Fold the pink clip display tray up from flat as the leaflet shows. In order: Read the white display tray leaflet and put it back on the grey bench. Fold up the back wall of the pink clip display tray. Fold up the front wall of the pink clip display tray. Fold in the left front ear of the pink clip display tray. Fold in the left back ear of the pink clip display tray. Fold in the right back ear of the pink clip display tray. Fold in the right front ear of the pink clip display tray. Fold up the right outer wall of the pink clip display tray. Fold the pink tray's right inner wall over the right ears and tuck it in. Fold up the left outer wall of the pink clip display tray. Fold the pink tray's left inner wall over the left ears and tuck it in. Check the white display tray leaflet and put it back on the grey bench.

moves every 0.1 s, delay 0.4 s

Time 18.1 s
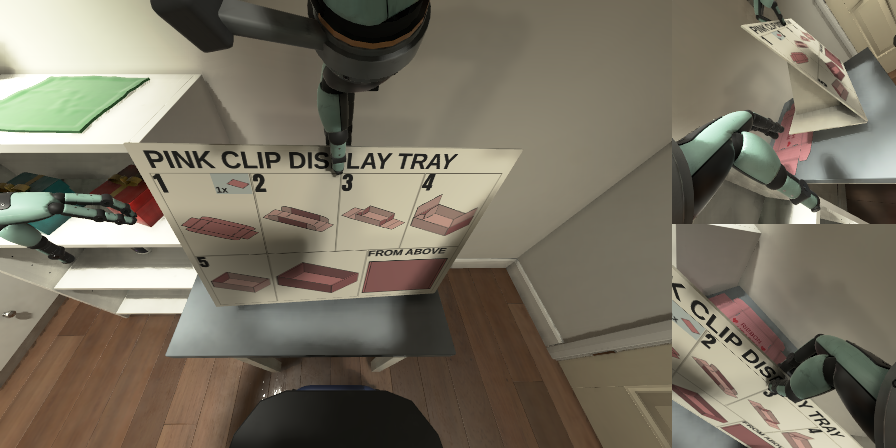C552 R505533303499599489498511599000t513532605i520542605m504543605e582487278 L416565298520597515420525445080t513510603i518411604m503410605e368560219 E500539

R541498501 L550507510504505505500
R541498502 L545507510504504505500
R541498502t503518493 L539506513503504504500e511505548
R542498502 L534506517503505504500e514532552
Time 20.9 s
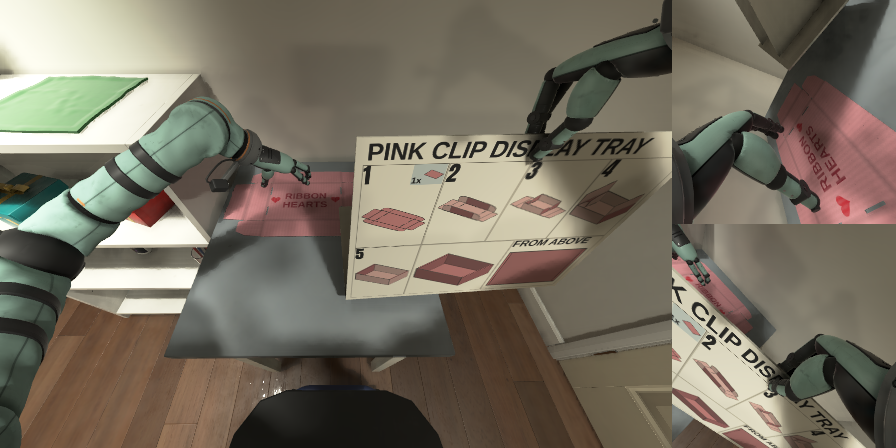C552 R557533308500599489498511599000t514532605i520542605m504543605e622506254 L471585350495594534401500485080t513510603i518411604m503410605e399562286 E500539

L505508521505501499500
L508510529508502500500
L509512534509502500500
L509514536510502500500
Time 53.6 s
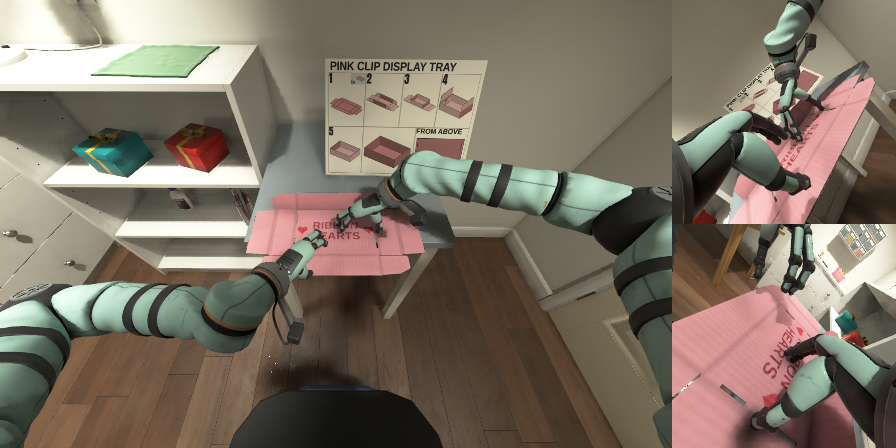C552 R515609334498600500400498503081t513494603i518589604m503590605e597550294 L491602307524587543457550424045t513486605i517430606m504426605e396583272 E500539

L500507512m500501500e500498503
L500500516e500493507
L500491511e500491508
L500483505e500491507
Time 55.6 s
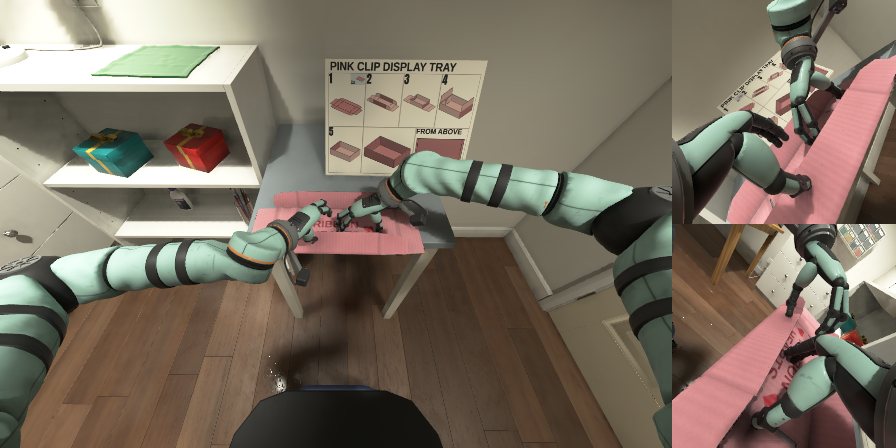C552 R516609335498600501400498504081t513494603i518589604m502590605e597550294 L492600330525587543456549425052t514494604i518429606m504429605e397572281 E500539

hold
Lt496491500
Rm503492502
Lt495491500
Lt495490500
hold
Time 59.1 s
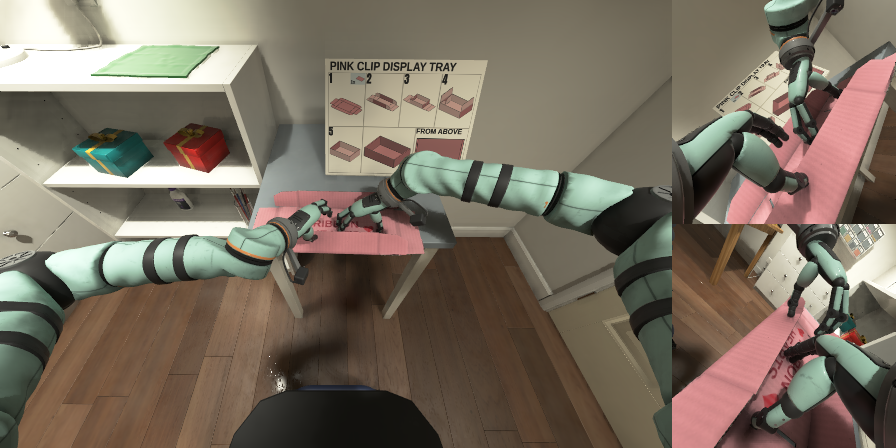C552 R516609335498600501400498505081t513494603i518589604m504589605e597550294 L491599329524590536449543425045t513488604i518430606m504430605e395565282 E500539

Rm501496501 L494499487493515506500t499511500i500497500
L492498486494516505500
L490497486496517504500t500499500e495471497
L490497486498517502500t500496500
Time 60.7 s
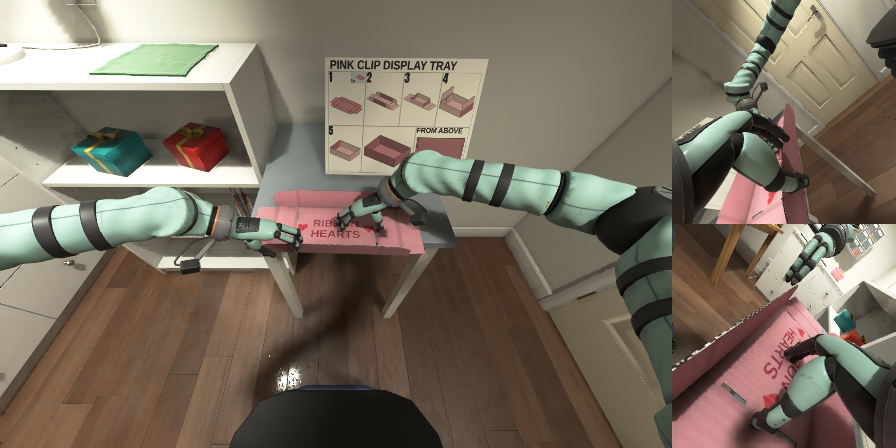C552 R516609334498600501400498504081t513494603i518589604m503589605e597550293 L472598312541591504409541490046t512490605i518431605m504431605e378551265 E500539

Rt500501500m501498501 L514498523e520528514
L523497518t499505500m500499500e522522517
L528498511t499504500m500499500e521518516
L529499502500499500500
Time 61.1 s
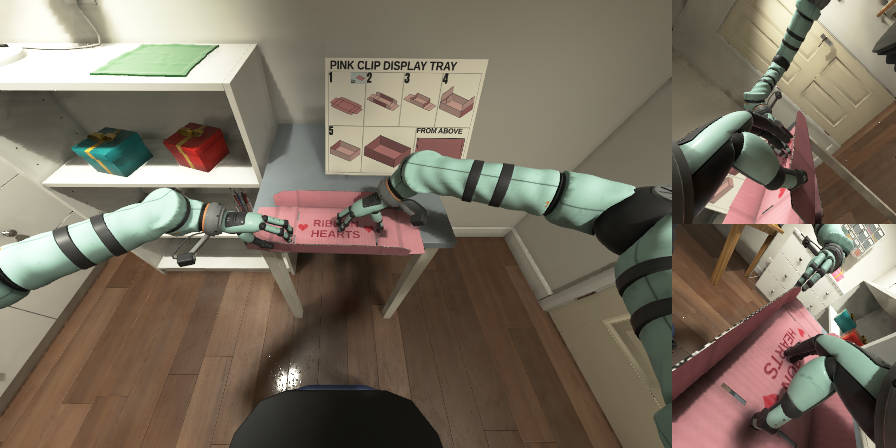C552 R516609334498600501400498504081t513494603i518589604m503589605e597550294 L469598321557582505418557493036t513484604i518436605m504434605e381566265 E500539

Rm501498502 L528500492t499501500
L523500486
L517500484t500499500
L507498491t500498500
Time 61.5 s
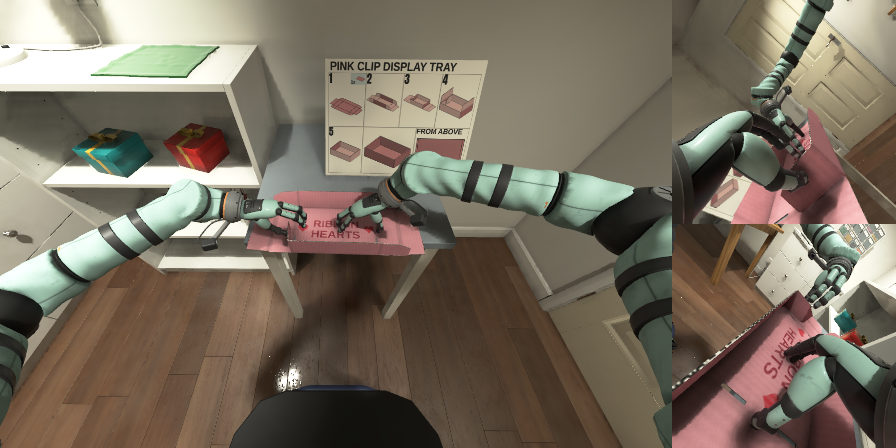C552 R516609334498600501400498504081t513494603i518589604m503589605e597550294 L479598328558581505419558493043t513490605i518433605m504434605e389574271 E500539

L494495505
Rt501500500 L485490514
L482485512
L483483509
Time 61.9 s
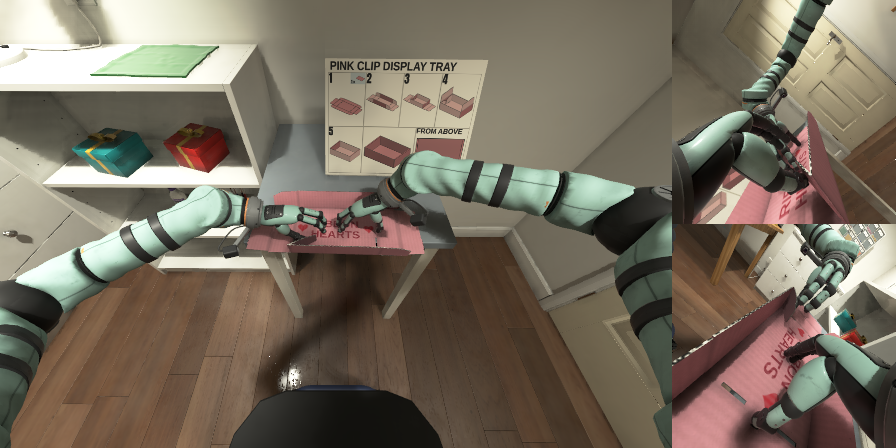C552 R516609334498600501400498504081t513494603i518589604m504590605e597550294 L488598322558581505419558493044t512490605i518433605m504433605e390574272 E500539

L486483508t501499500
L488487511
Rm500498501 L490493520
L490498531e517508514
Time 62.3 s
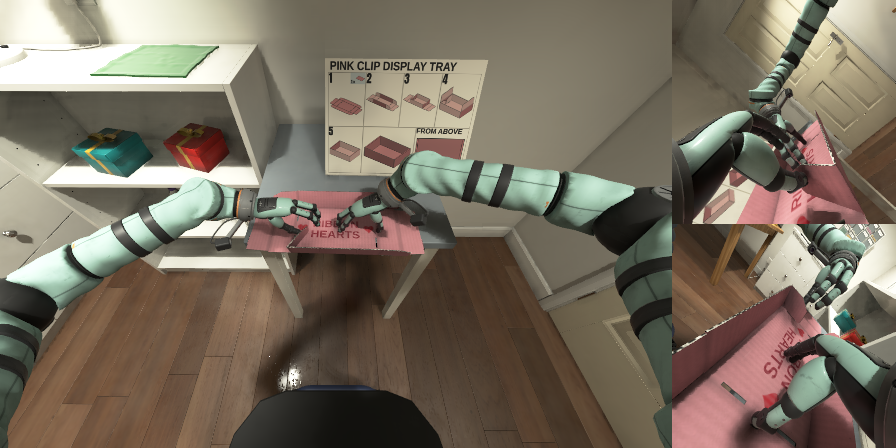C552 R516609334498600501400498504081t513494603i518589604m504589605e597550293 L482593327558581505419558493043t512489605i518433605m504433605e388571272 E500539

L488500540e526514519
L486500545e533513522
L486500545e537508524
Rm500499501 L489501539e535500524
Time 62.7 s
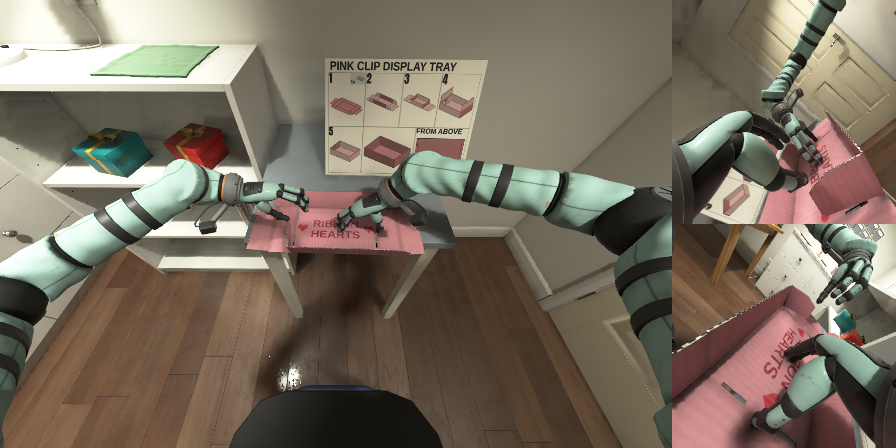C552 R516609335498600501400498504081t513494603i518589604m504589605e597550294 L477589335558581505419559493042t513488605i518433605m504433605e391571275 E500539

L492504529e530497520
L494509520e525500514
L497516511e521505508
L498519502e513509501
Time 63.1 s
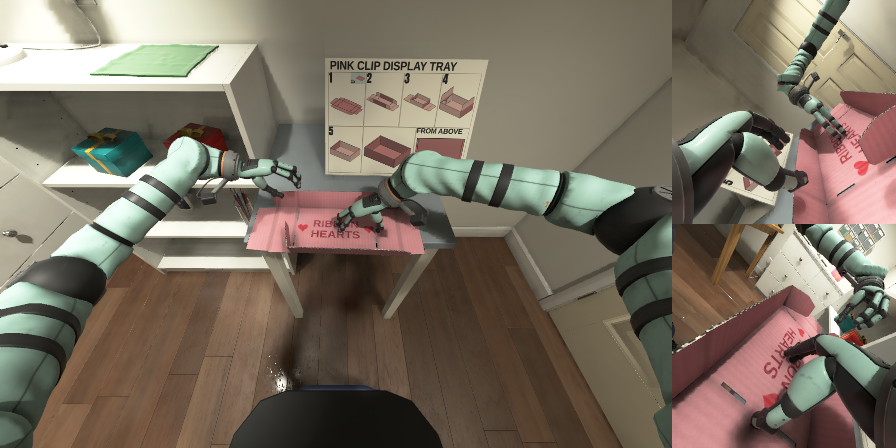C552 R516609334498600501400498504081t513494603i518589604m504589605e597550293 L470589354559581504420559493042t513488605i518433605m504433605e406574285 E500539

L499515493e502511495
L501509485e491513489
L502502476
L506498471
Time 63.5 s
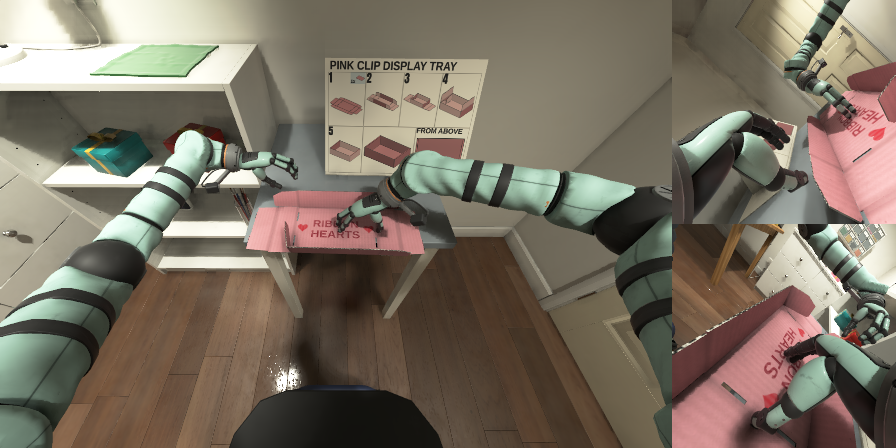C552 R516609334498600501400498504081t513494603i518589604m503590605e597550293 L468595361559581505420559493042t513488605i518433605m504433605e414576288 E500539

L513496472
L521496478
L527497486
L530498495
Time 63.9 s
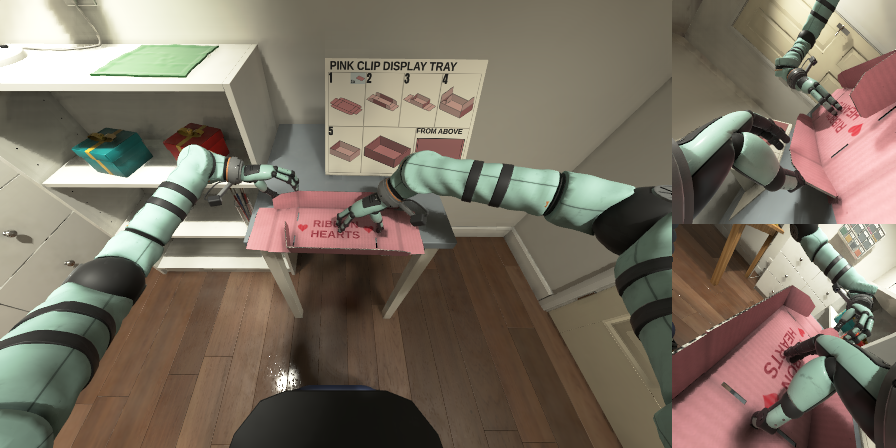C552 R516609334498600501400498504081t513494603i518589604m503590605e597550293 L469598353558581506419558493042t513488605i518433605m504433605e407583280 E500539

L529500505
L525501512
L518501515
L511501512
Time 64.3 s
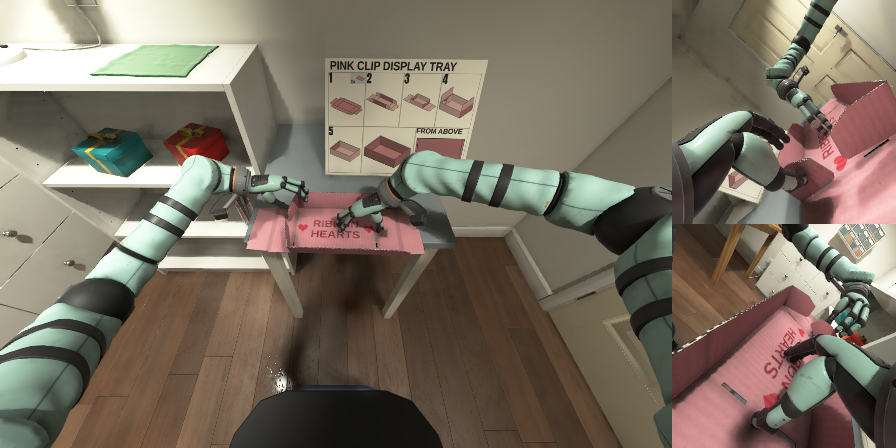C552 R516609334498600501400498504081t513494603i518589604m503590605e597550294 L479597346558581506419558493042t513488605i518433605m504433605e408587279 E500539

Rm501499502 L504500506
hold
hold
hold
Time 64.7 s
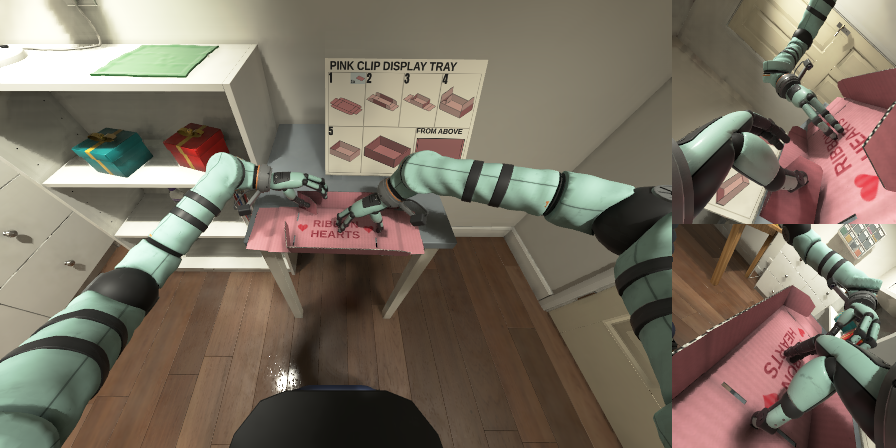C552 R516609334498600501400498504081t513494603i518589604m503590605e597550293 L488598351558581505419558493042t513488605i518433605m504433605e416585284 E500539

hold
Rm501499501
hold
L499498499
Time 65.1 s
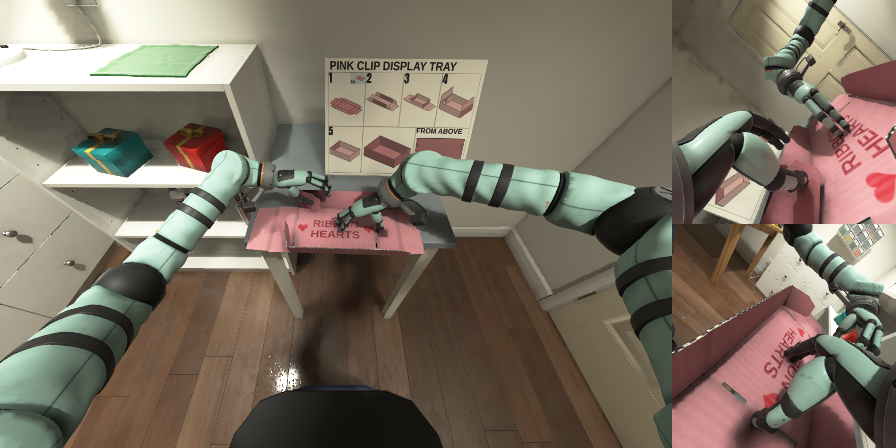C552 R516609334498600501400498504081t513494603i518589604m504590606e597550293 L489598352558581505419558493042t513488605i518433605m504433605e416585284 E500539

hold
hold
Rm500498500
hold
L500499500
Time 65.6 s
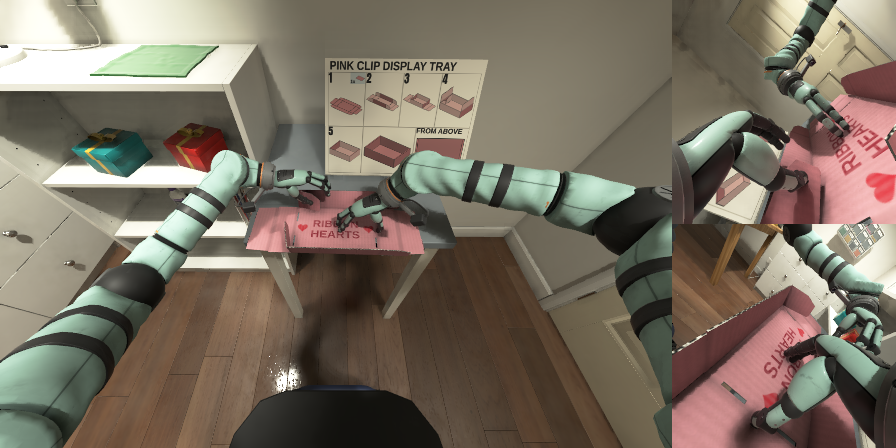C552 R516609334498600501400498504081t514494603i518589604m504590606e597550293 L489598352558581505419558493042t513488605i518433605m504433605e416585284 E500539

hold
hold
Lt499500500
Rm501498502
L499499498
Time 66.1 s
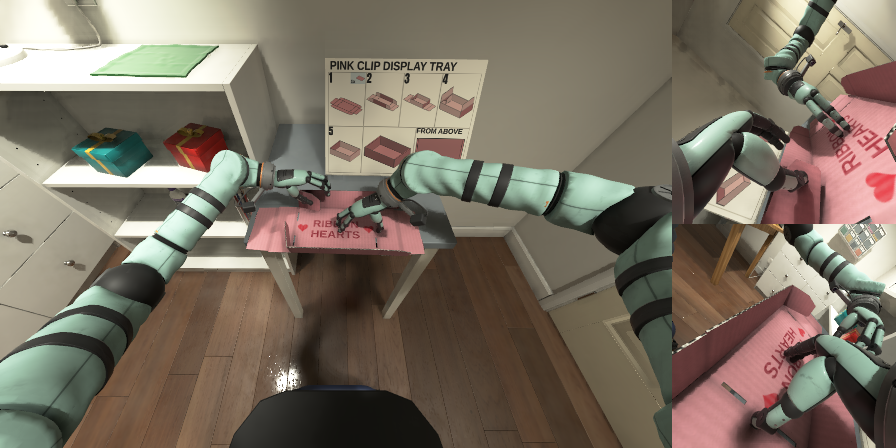C552 R516609334498600501400498504081t513494603i518589604m503590604e597550293 L489598352558581505419558493042t513488605i518433605m504433605e416585284 E500539

L492495491500501500500
L485490485500502500500
Rm500498502 L481485487
L482482493500500500500t500502500i500498500m500498500
L489482499499496502500
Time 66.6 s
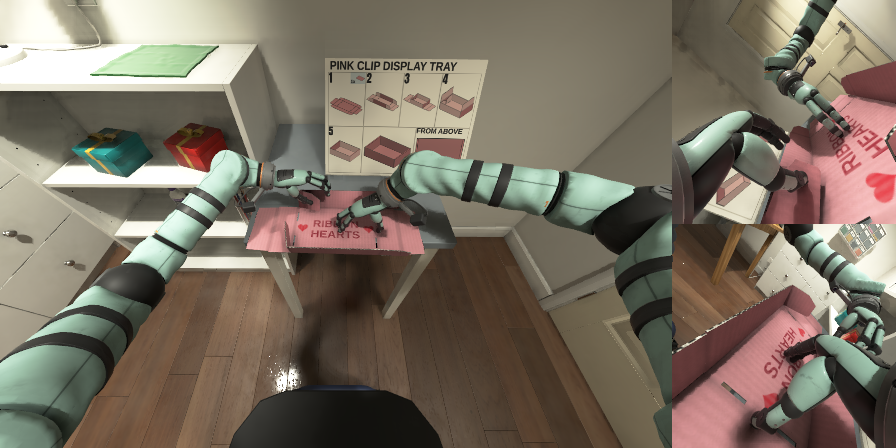C552 R516609334498600501400498504081t514494603i518589604m504590605e597550293 L488598351558581505419558493042t513488605i518433605m504433605e414585283 E500539

L496484503498492505500t500503500i500498500m500497500
L502488506498489508500t500504500i500496500m500496500
L507492508498487510500t500503500i500498500m500498500
L510495507497486510500t500505500i500495500m500495500
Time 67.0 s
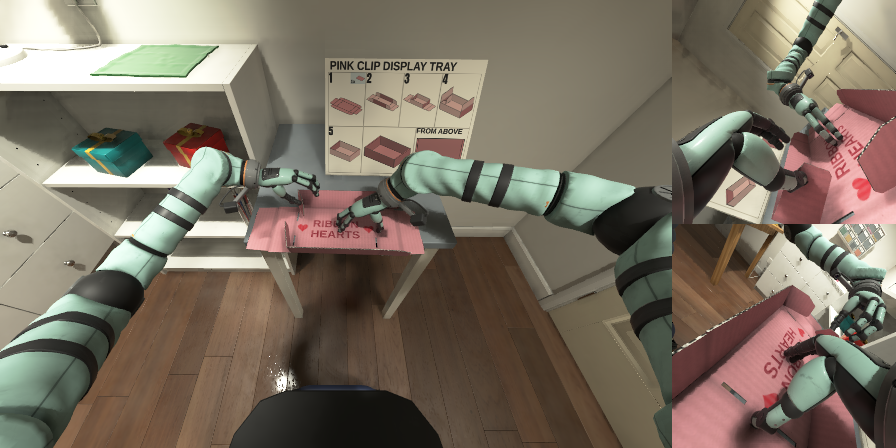C552 R516609334498600501400498504081t514494603i518589604m503590605e597550293 L481591347558582506419558493044t512489605i518432605m504432605e407583281 E500539

L509496506497485509500t500502500i500498500m500498500
L508498505496484509500t500506500i500494500m500494500
L507500504496484508500t500503500i500498500m500498500
L507502503496484508500t501507500i500493500m500493500
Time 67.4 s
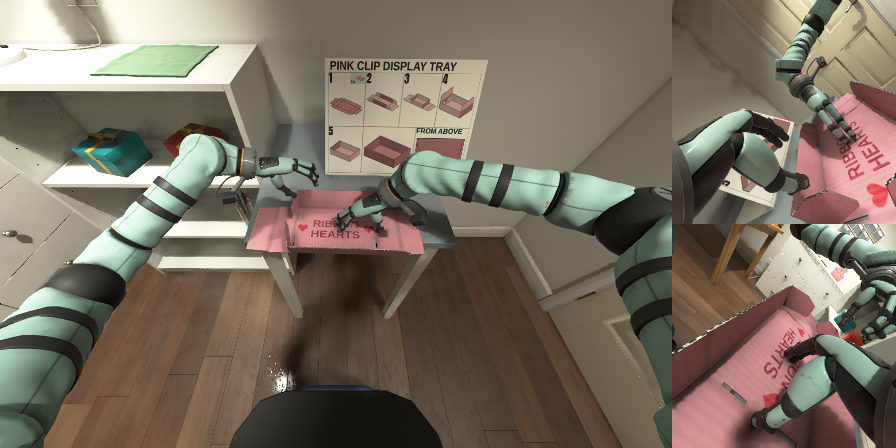C552 R516609334498600501400498504081t514494603i518589604m503590605e597550293 L482587350545589511415546476050t512492605i518429605m504429605e404577283 E500539

Rm500498501 L507503502495484507500t501503500i500497500m500497500
L507504501495484506500t500507500i500493500m500493500
Rt499500500 L506504501495484506500t500503500i500497500m500497500
L506505502495484507500t500507499i500493499m500493500
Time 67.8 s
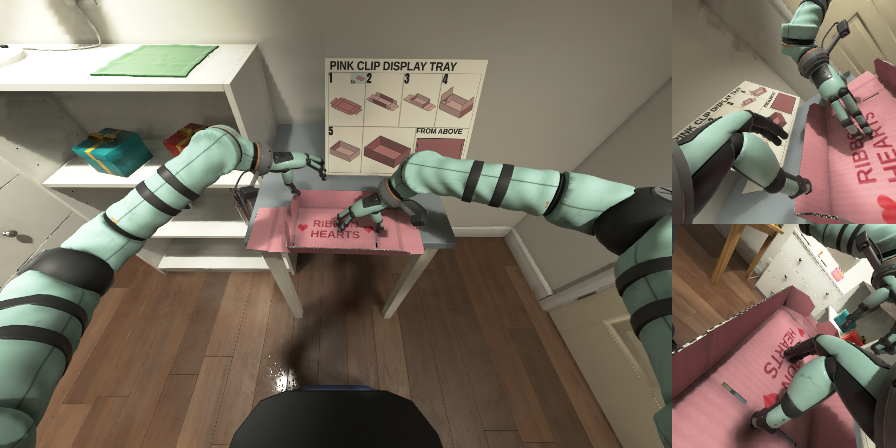C552 R516609334498600501400498504081t514494603i518589604m503590605e597550293 L485588352529594515418533453060t512497605i518424605m504424605e403570286 E500539

Rm501498501 L506507502495484507500t500503500i500497500m500497500
L505509501495483506500t500506499i500494499m500493500
L503513501495483505500t500502500i500499500m500498500
L501521501497485503500t500503499i500498499m500496500
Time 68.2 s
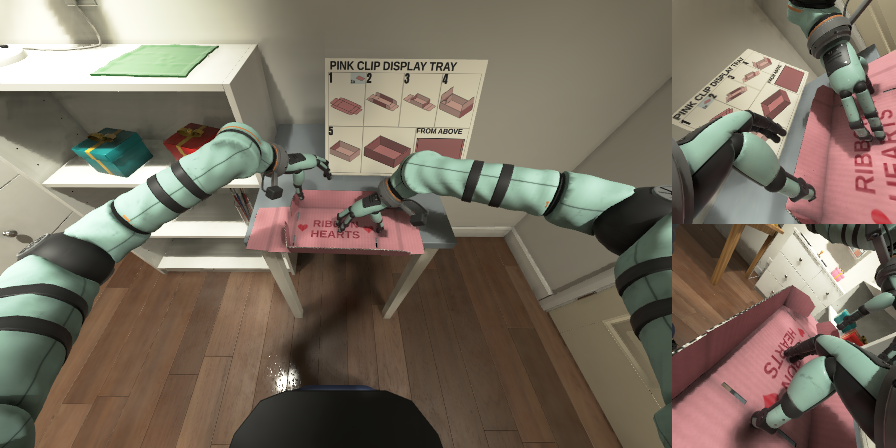C552 R516609334498600501400498504081t513494603i518589604m503590605e597550293 L488590353516598513430520432073t513503605i518418606m504418605e407567290 E500539

L498527501499488501500
L498527496500492500500
L498523492
L499519494i500499500
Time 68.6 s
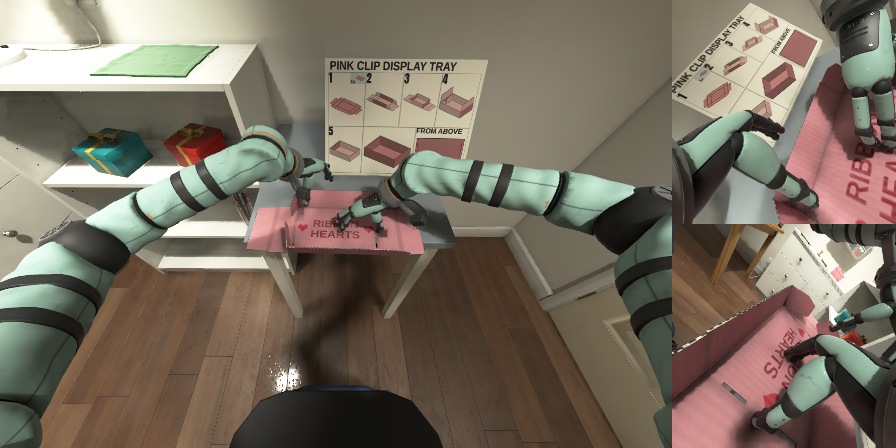C552 R516609334498600501400498504081t513494603i518589604m503590605e597550293 L489596354505600508448509415080t513508604i518413605m504412605e413567292 E500539

R501504498499500498500t499502501i500498501m501495501 L500515497
R503494500499500501500i500499500m501496501 L500509499
R505482502500501504500t500503501i500497501m501492501
R507471505501502508500t500500502m500497500 Li500501501
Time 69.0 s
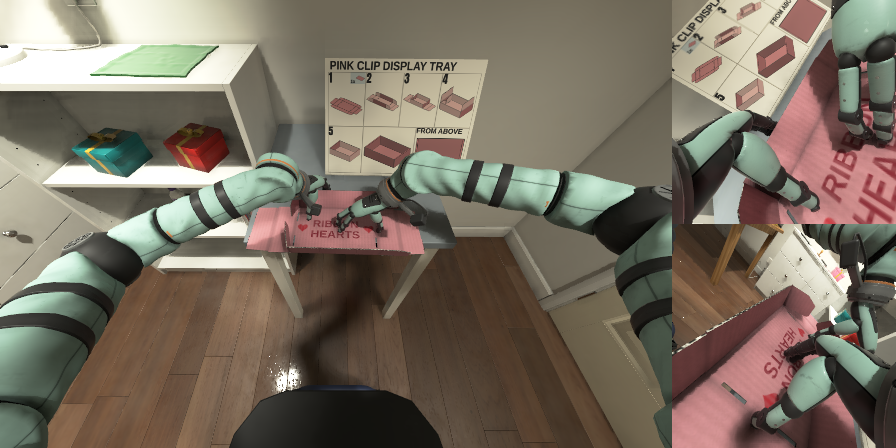C552 R516609334498600501400498504081t513494603i518589604m503590605e597550293 L489607352504600508457509410080t512510603i518411604m503410605e413573289 E500539

R509469507501502510500t500502501i500495500m499499499 L499507498501500500500t502499501
R511475513501501512500t500502501i500496501m499502500 Lt502498501
R514482520501501514500t500512501i500495501m499499500
R516488525501501516500t500501500i500499500m500498500 Lt503498501
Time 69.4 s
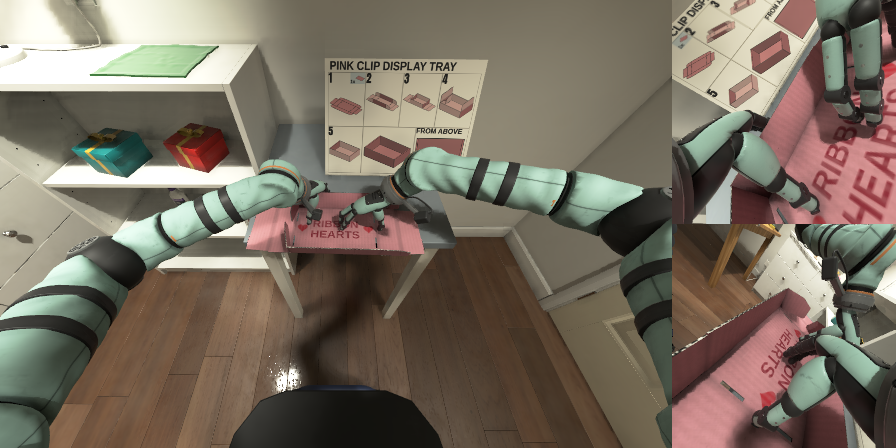C552 R517604335493600501400493505077t513496604i518587605m504584606e601549291 L489609352503600506457507410080t511512603i518410604m503410605e413573290 E500539

R517491529501501517500t500504499i500494499m500493499
R518493530502502517500t500506499i500491499m500489499e491530500 Lt504498501
R517494529502502517500t500509500i500490500m500488500e485533501 Li500498499
R515498525501501515500t500504500i500497500m500498500e480528504
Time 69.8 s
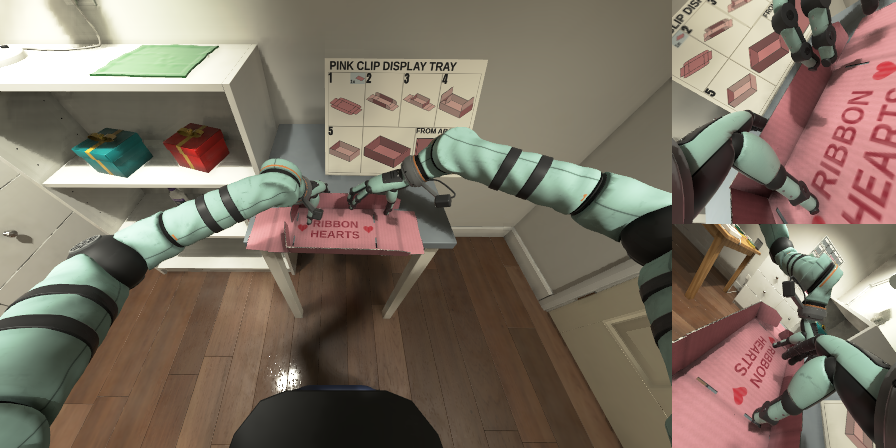C552 R522594343473596502404473507069t513502605i518582606m503584606e604554288 L489609352503600506457506410080t511511603i518413605m503410605e414573290 E500539

R511503520501501511500t501514499i500491500m500495500e479522505 Lt504498501i500497499
R506511512501501507500t500500499i500498500m500498500e481519504 Lt505497501
R503518505t500502500i500496500m500495500e484518501 Li500496499
R500517497500501501500t500502500i500497500m500499500e491517497 Li500499500
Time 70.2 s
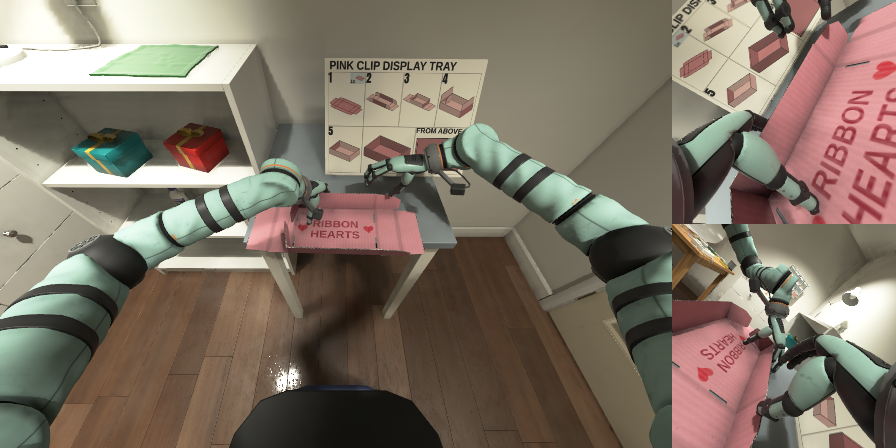C552 R529591356449586505414449508052t513508605i518572605m503572605e599566288 L489609352502600506456506410080t511511603i518413605m503410605e414573290 E500539

R498512489t501519497i500488498m500495499e499518491
R497505480t500499500i500499500m500498500e507520485 L499506498
R495499473i500503500m500498500e513518482 Lt505496502
R489495473
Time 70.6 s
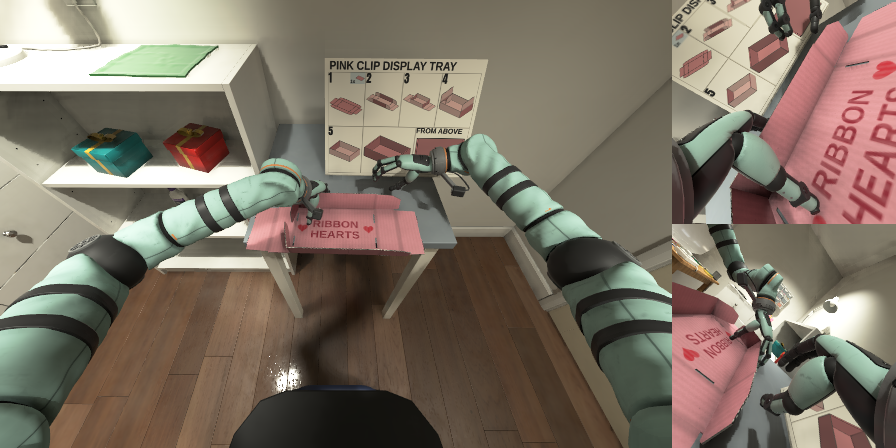C552 R532596360441581505420441508044t513512604i518568606m503569605e594574288 L489609352502600505456506410080t512512603i518410604m503410605e414573290 E500539

R481495476t500493500
R474496483 Lt506496501
R470497492
R469499502
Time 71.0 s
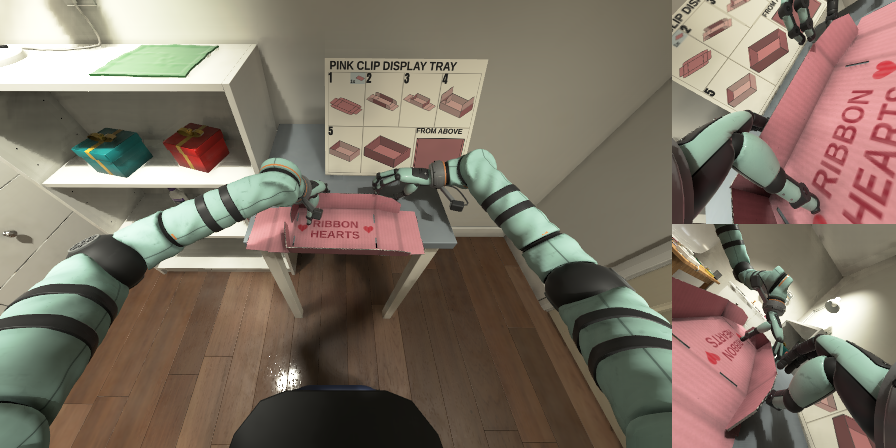C552 R530598351442581506420441509039t512515604i518565605m503567605e599581280 L489609352502600505456506410080t512511603i518410604m503410605e413573290 E500539

R472501510 Lt505496502
R479502514t501501500
R486502515 Lt506496502
R493501509t501502501 Lt505496502
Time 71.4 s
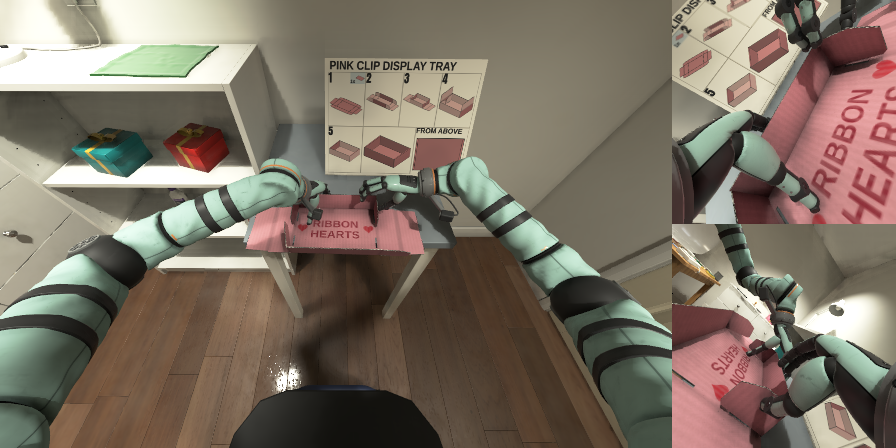C552 R519597346441581506420441509045t512509604i518566605m503567605e596583281 L489609352502600506456506410080t513511603i518410604m503410605e413573290 E500539

Rt500503501
hold
hold
hold
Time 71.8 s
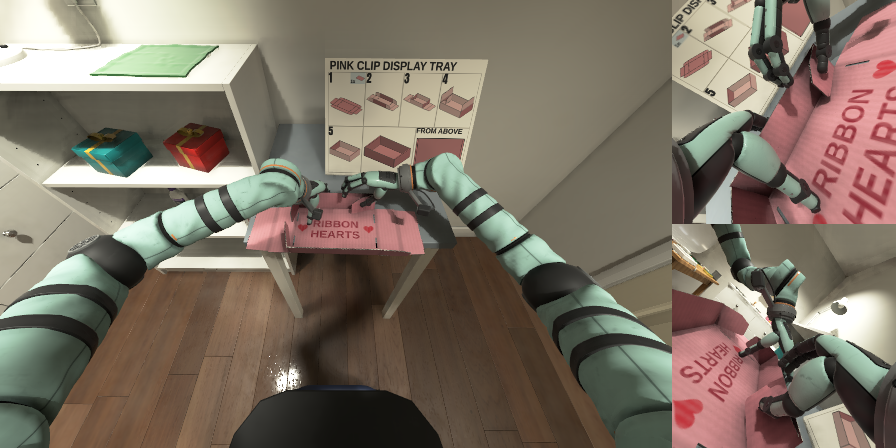C552 R511598351441581505420441508044t513510604i518566605m503567605e588583286 L489609352502600506456506410080t513511603i518410604m503410605e414573290 E500539

Rt499500499 Lt505495502
R500499501 Li500501501
hold
R499499500
hold
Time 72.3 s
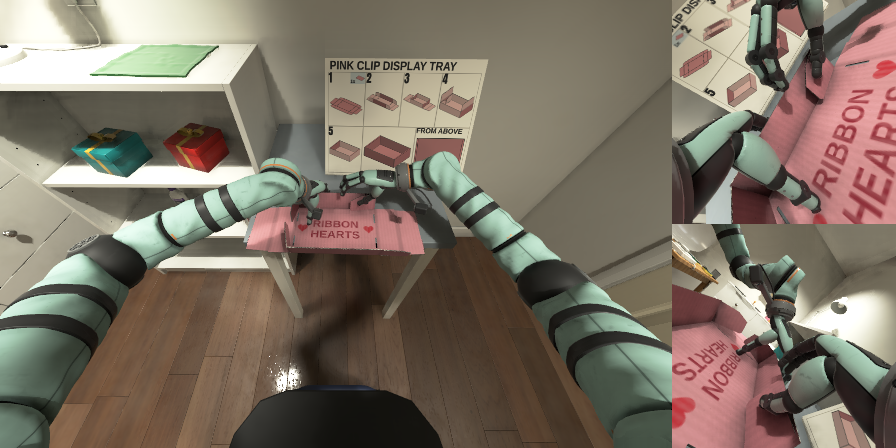C552 R511598352441581506420441509042t513512605i518566605m503567605e589583286 L489609352502600505456506410080t513511603i518410604m503410605e414573290 E500539

Rt499500500 Lt504494502
R501499499
R506495492 Li501498499
R512491484t499500500 Li501497499
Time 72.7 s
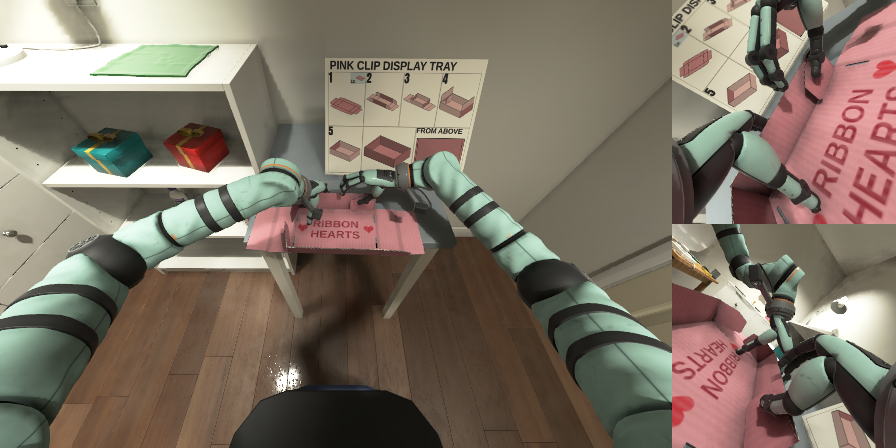C552 R511598352441581506420441509042t513512604i518566605m503567605e588583286 L489609352502600506456506410080t513511603i518413605m503410605e414573290 E500539

R517487484
R518484489500500500500
R515483493 Li500498499
R512484494
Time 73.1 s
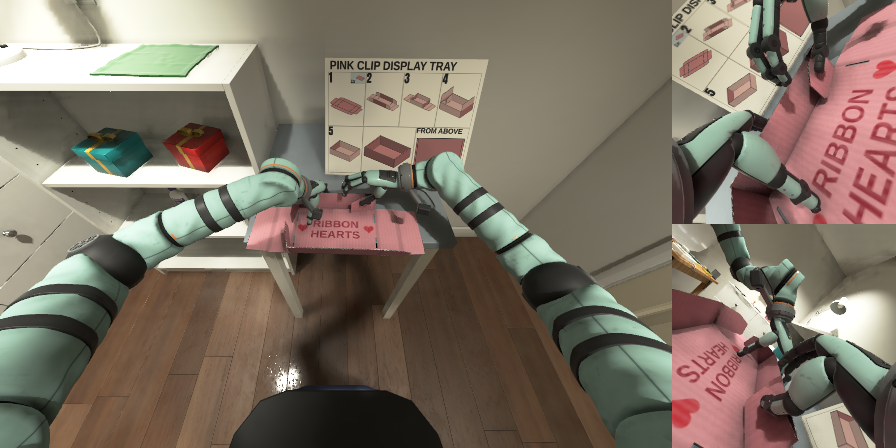C552 R514596349441581506420441509042t513512604i518566605m503567605e593583283 L489609352503600505456506410080t513511603i518413605m503410605e414573290 E500539

R509490487 Li499500500
R507496477e518499486
R508498467
R511500459 Lt504493502
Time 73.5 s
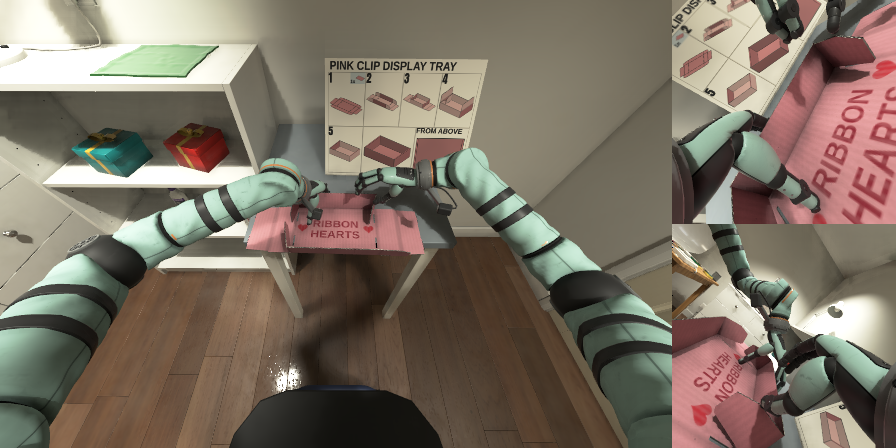C552 R521590345442581507420441509042t512512604i518566605m503567605e600580280 L489609352503600505456506410080t513511603i518411604m503410605e414573290 E500539

R512501454 L501506498503504499500
R511501453 L503506497503509498500
R509501458 L503506497502510498500
R508503466 L503506496502510499500i501501501
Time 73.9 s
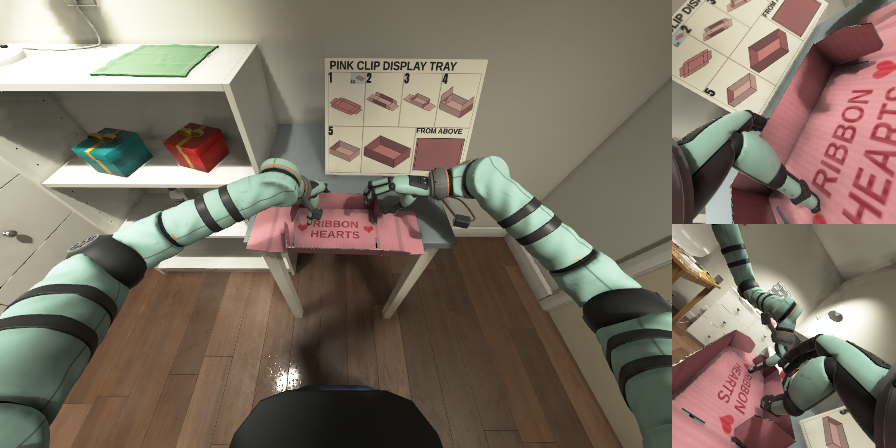C552 R525589331442581507420441509042t512512604i518566605m503567605e611581270 L489609352503600505456506410080t513511603i517410604m503410605e414573290 E500539

R506508476 L503506496502511499500
R503513484 L502506497502510498500
R501517492 L501506498502506498500
R500518500
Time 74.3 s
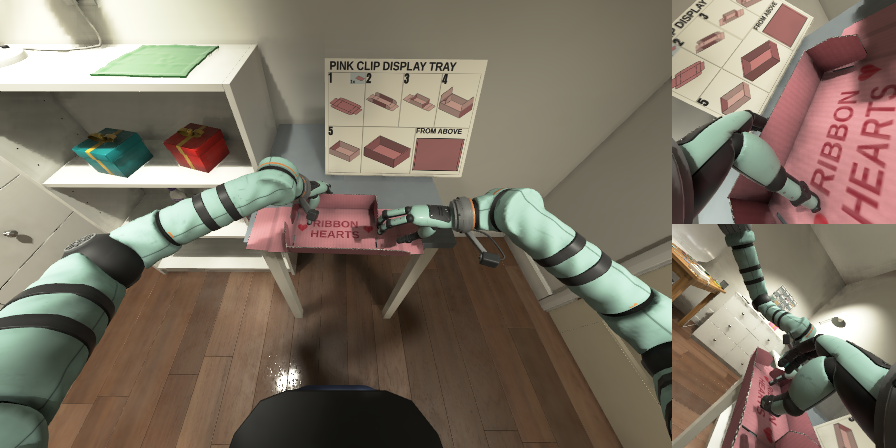C552 R530590313442581507420441509042t512512604i518566605m503567605e620581256 L490609351503600505444506417080t513510603i517411604m503410605e413572290 E500539

R500512510
R499505518
R498500525
R495498528
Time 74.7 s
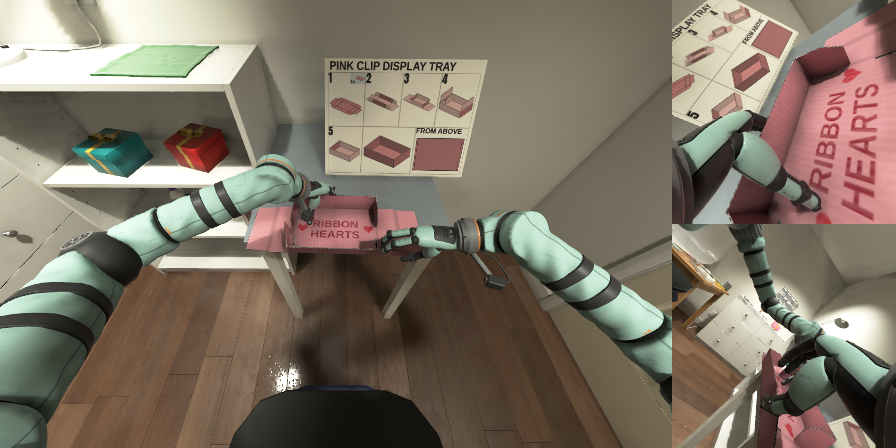C552 R531597309441581506420441509042t512512604i518566605m503567605e620585251 L491609350504600504436506423080t514511603i518411604m503410605e412571291 E500539

R488496527 Lt502493502
R481495523 Li500499500
R475496516t500500501
R471498507
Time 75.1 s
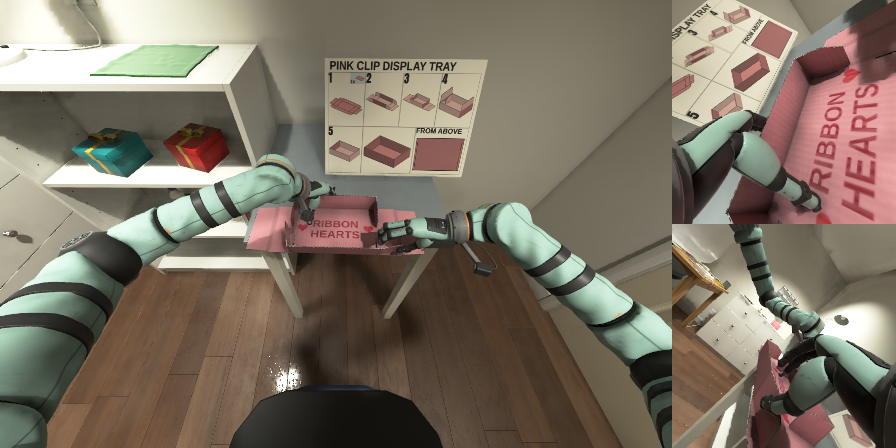C552 R530599320441581506420441509042t512512604i518566605m503567605e615586258 L491609350504600504436506423080t514511603i518411604m503410605e412571291 E500539

R471499497t500501500e489501511 Li500501500
R474500489
R480501485 Lt501492502i500501500
R487501487
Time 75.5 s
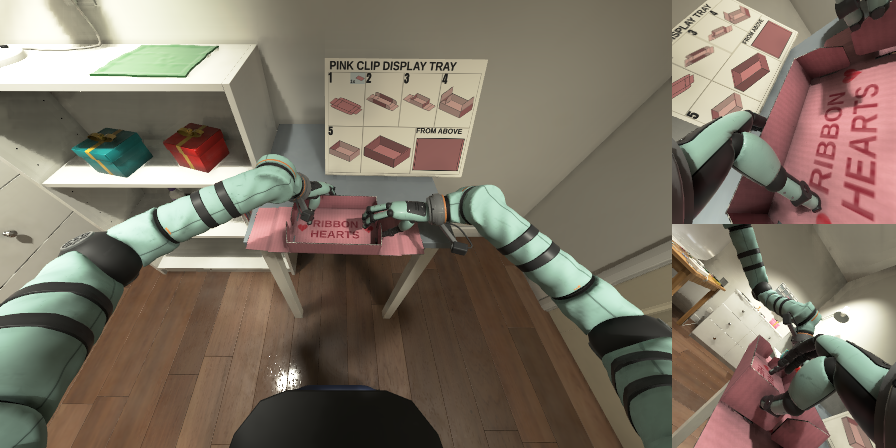C552 R520598327442581506420441508043t512511605i518566605m503567605e608587268 L491609350504600504436506423080t514511603i518410604m503410605e412571290 E500539

R500496499t501501500
R512491511
R517487513 Li500502500
R518484509 Li500503501
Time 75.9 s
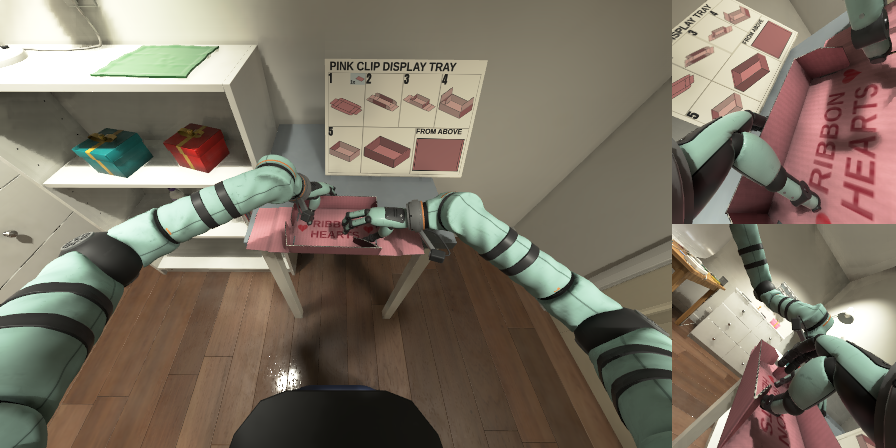C552 R511598322442581506420441509042t512512604i518566605m503567605e606588269 L491609350504600504436506423080t513511603i518411604m503410605e412571291 E500539

R518483503t500499500 Li500504501
R519484499 Li500504501
R524492497 Lt501492502i500504501
R532499495 Li500504501
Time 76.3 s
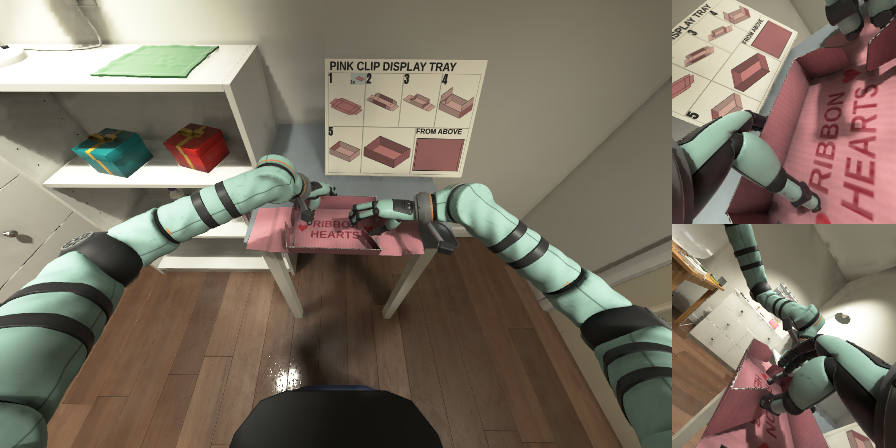C552 R518593326441581506420441509042t513512605i518566605m503567605e608584270 L491609350504600504436506423080t513511603i518413604m503410605e412571290 E500539

R540501494500500501500 Li500504501
R545503494 Li500504501
R542504494 Lt501491502
R535504494 Li501503501
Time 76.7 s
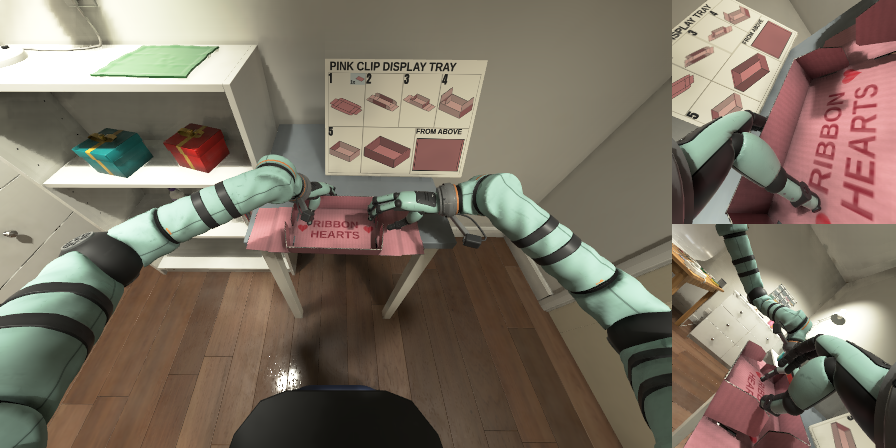C552 R529590325441581506420441509042t513512605i518566605m503567605e615581265 L491609350504600504436506423080t513511603i517417605m503410605e413571291 E500539

R526509496500500501500 Li501503501
R517515498 Lt501492502
R508523499 Lt501493501
R502530499e495511498 Lt501494501
